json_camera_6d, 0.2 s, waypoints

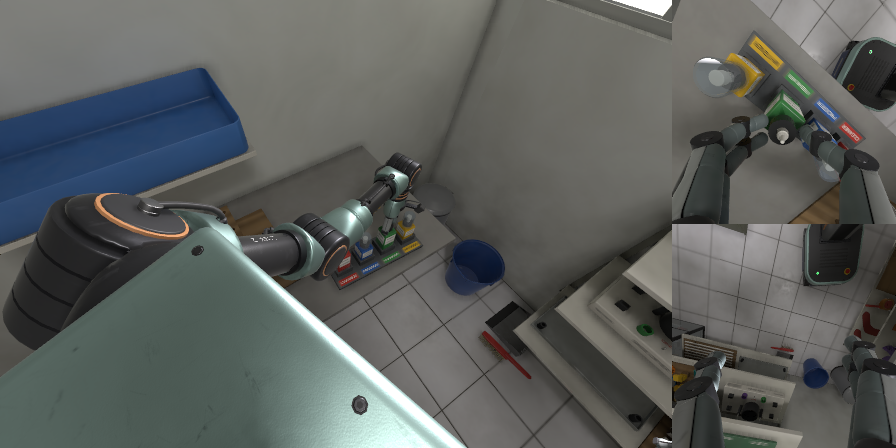R 517 358 368, 0 57 82, -77 -53 37, 126, tips 0 -75 146, 12 74 147, -12 74 147. L 163 4 884, 0 57 82, -39 76 -52, 34, tips 0 26 146, 12 -25 147, -12 -25 147. Base. Head 40 55. Camera 875, 0 -57 -82
{"right": {"position": [0.517, 0.358, 0.368], "rotation": [-0.641, 0.629, -0.439, -0.767, -0.526, 0.366], "gripper": 0.126, "thumb": [0.000, -0.075, 0.146], "index": [0.012, 0.074, 0.147], "middle": [-0.012, 0.074, 0.147]}, "left": {"position": [0.163, 0.004, 0.884], "rotation": [0.922, 0.318, -0.222, -0.388, 0.758, -0.524], "gripper": 0.034, "thumb": [0.000, 0.026, 0.146], "index": [0.012, -0.025, 0.147], "middle": [-0.012, -0.025, 0.147]}, "base": [0.000, 0.000, 0.000], "head": [0.696, 0.961]}

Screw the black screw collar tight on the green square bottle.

{"right": {"position": [0.517, 0.358, 0.368], "rotation": [-0.641, 0.629, -0.439, -0.767, -0.526, 0.367], "gripper": 0.126, "thumb": [0.000, -0.075, 0.146], "index": [0.012, 0.074, 0.147], "middle": [-0.012, 0.074, 0.147]}, "left": {"position": [0.164, 0.003, 0.885], "rotation": [0.994, -0.092, 0.055, 0.107, 0.818, -0.566], "gripper": 0.034, "thumb": [0.000, 0.025, 0.146], "index": [0.012, -0.025, 0.146], "middle": [-0.012, -0.025, 0.147]}, "base": [0.000, 0.000, 0.000], "head": [0.694, 0.961]}
